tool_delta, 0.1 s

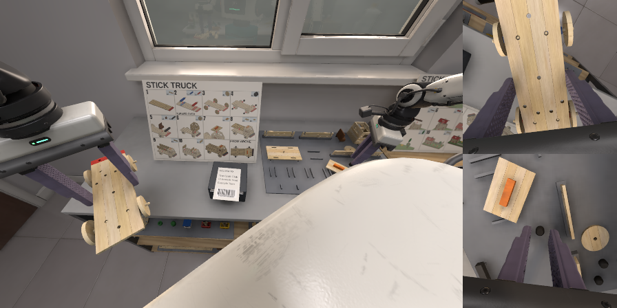R 476 455 374, 0 100 0, 42 0 91, 26. L -246 283 156, 1 100 0, -84 0 -54, 72. Base. Head -33 49. Camera 499, 0 75 66, 100 0 0

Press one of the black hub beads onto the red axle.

R500500500 L500500500500500500490 B500500500
